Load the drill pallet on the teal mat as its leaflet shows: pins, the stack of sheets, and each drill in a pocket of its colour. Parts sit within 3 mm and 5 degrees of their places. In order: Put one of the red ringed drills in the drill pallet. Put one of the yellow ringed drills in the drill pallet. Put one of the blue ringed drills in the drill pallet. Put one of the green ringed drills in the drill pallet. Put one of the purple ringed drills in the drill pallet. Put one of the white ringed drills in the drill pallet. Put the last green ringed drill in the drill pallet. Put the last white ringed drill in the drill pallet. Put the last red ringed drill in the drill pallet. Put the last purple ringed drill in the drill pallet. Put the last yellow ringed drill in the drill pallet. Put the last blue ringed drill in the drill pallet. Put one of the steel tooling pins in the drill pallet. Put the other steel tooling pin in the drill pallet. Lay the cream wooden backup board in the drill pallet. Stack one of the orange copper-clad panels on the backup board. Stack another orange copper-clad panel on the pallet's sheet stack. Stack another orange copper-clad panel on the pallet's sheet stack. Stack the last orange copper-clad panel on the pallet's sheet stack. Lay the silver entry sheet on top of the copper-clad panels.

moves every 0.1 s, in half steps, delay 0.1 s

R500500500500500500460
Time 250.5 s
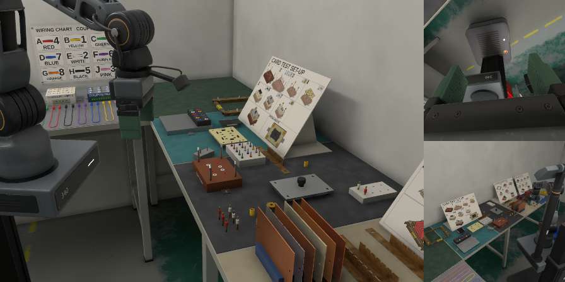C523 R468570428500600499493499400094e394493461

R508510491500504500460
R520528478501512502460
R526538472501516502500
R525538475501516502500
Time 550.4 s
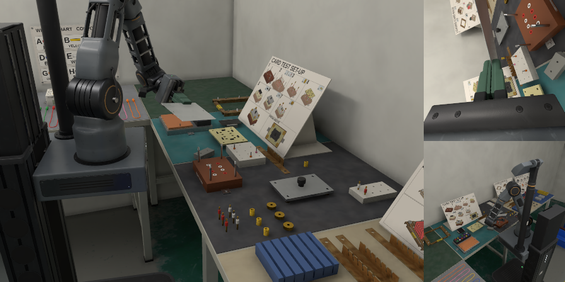C523 R484590533572533439459591501000e436500522

R473506577499462492500
R471506577499462492500
R469506582499460492500
R466506592504462492500
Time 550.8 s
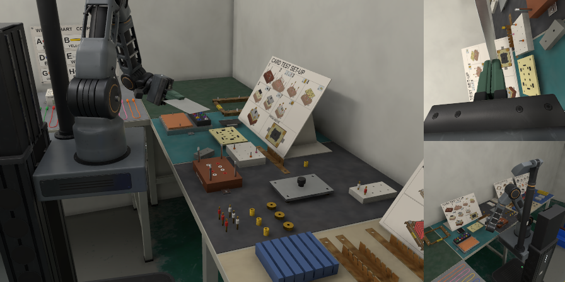C523 R478591549588528461465593489000e430502528

R461506602508462491500
R459506609509462490500
R457506610509462490500
R455508610512464492500
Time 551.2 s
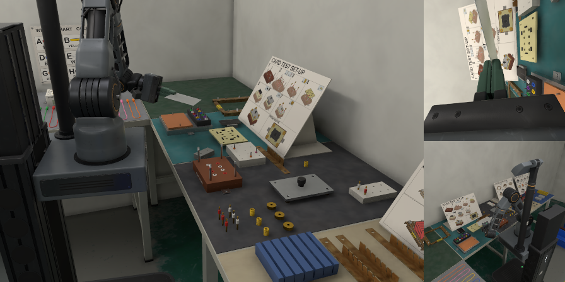C523 R470592569597523488475596484000e424506535

R455508608514466491500
R454508613516466492500
R454512613518468492500
R461532598517472494500
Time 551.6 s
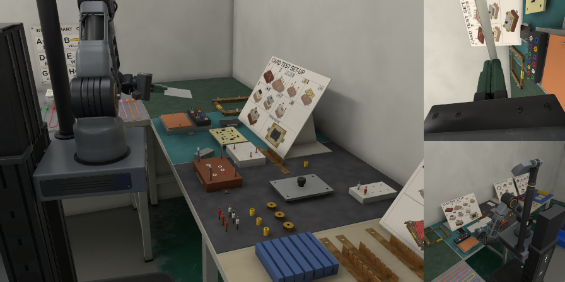C523 R459594595597516517485598490000e417515544

R471548582515476495500
R485536548509484497500
R495514516
hold
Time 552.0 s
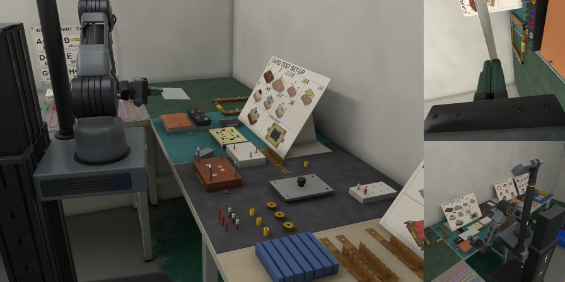C523 R454601609594511531490599496000e415523551

hold
hold
hold
R503544508
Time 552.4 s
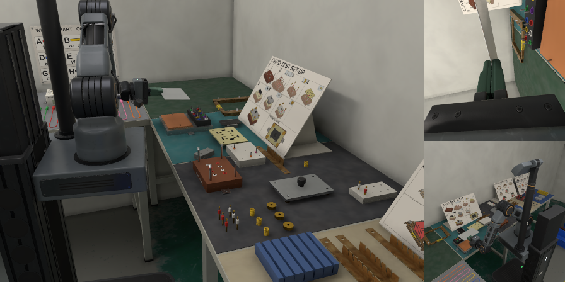C523 R454602609594511532489599497000e415523551

R505590513
R506606513
R506590504
R504566499
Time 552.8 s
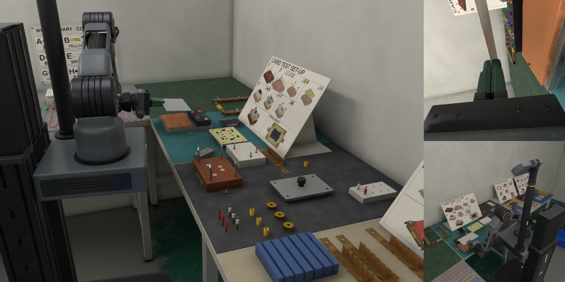C523 R454616611594511532490599496000e414534558

R502546499
R500524500
hold
R500500500
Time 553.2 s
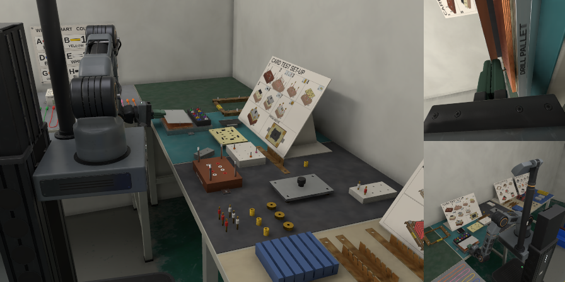C523 R455627611594511532489599497000e414543562

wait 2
R500500500
R501502502
R501504502
R500506500
